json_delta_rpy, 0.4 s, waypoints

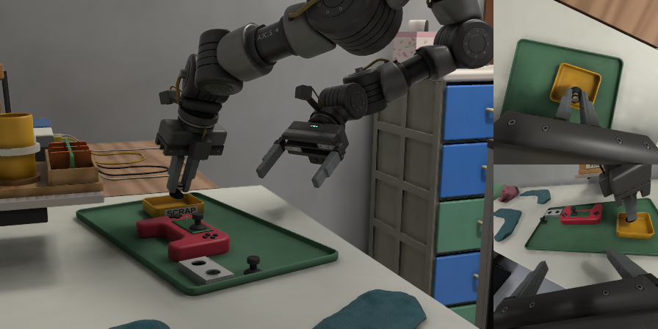R 328 -65 860, 61 58 -54, 69 -73 0, 110. L 523 -99 841, 24 -30 -92, -90 -43 -10, 16. Camera 546 1031 1108, -13 -97 -20, -99 13 0

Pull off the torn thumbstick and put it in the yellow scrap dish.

{"right": {"position": {"x": -0.7, "y": -0.3, "z": -0.4}}, "left": {"position": {"x": -0.3, "y": -2.0, "z": -24.0}, "rotation": {"roll": 3.0, "pitch": 2.7, "yaw": 0.1}, "grip": 0.00}}
